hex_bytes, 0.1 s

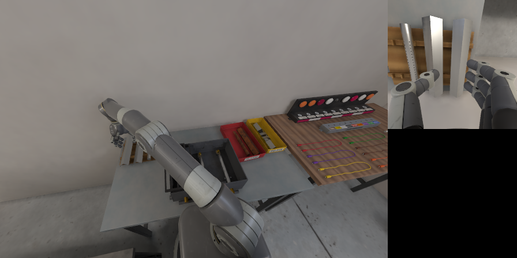R -455 693 554, -4 100 -1, -98 -4 -17, 61, tips 0 -43 175, 30 41 178, 0 42 178, -30 41 178. Base. Camera 788, 0 72 70, 100 0 0

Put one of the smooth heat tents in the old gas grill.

7F584D88580080080098D800800800800800800800800800800800800800800800
